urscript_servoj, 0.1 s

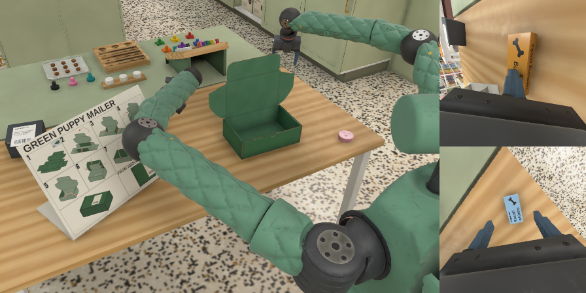R joints 110 28 -115 61 -76 80 -121, 1038 -287 115, 15 -9 -99, -51 -86 0, 85. L joints 100 30 -109 73 64 -104 31, 979 336 37, 10 71 -70, -10 -69 -72, 0. Torso joints 450. Base. Camera -271 667 910, 70 -34 -62, -44 -90 0
servoj([1.9214, 0.4950, -2.0118, 1.0623, -1.3259, 1.3958, -2.1081]) # right
rq_move(58) # right
servoj([1.7490, 0.5254, -1.8980, 1.2806, 1.1099, -1.8216, 0.5487]) # left
rq_move(255) # left
set_torso([0.450])
set_base([0.000, 0.000, 0.0000])

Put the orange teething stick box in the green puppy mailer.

servoj([1.9210, 0.4934, -2.0115, 1.0591, -1.3251, 1.3972, -2.1097]) # right
servoj([1.7451, 0.5864, -1.8397, 1.3632, 1.2190, -1.7878, 0.5867]) # left
set_torso([0.449])
set_base([0.000, 0.000, -0.0002])
